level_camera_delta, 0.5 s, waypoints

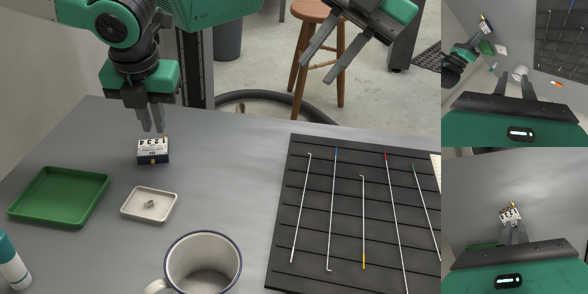R -120 372 523, 4 98 19, 98 0 -18, 13. L 127 239 462, -59 74 -31, 76 39 -52, 30. Camera 447, -1 63 78, 100 2 0

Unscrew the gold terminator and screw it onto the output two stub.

R488523511478468502588 L500500500
